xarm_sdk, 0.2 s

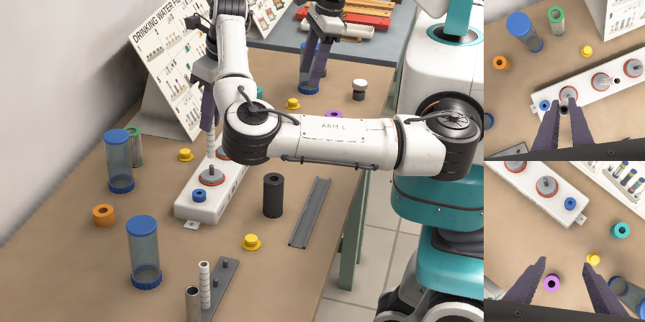R 402 -306 999, 18 10 -98, 51 -86 0, 67. L 521 69 1052, 19 -5 -98, -24 -97 0, 17. Base. Camera 51 1238 1807, 27 -78 -56, -95 -32 0
right.set_servo_cartesian([401.5, -305.8, 998.8, 179.8, -12.1, 30.8])
right.set_gripper_position(446)
left.set_servo_cartesian([520.6, 69.2, 1051.6, -180.0, -11.4, -13.7])
left.set_gripper_position(111)
base.move(0.0, 0.0, 0.0)

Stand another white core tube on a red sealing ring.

right.set_servo_cartesian([401.5, -305.5, 999.0, 179.8, -12.1, 30.8])
left.set_servo_cartesian([524.6, 60.1, 1028.5, -180.1, -12.0, -14.3])
left.set_gripper_position(0)
